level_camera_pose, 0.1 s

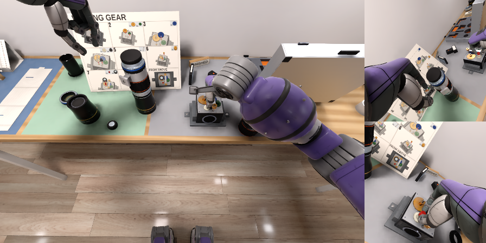R 92 410 347, 0 100 0, 1 0 100, 2, tips 16 35 125, 16 60 126, 6 45 65, -10 42 57. L -220 201 343, 0 100 0, -50 0 -87, 11, tips 15 -28 124, 15 -65 126, 6 -44 74, -10 -40 66. Base. Head 0 57. Camera 524, 0 84 54, 100 0 0
R523602337500600500501500600002t500500500i500500500m500500500r500500500 L445550336500600500450500413011t500500500i500500500m500500500r500500500 B500500500 E500500

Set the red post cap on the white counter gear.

R523603337500600500501500600000t501508498i501492498 L445550336500600500450500413012t500501500
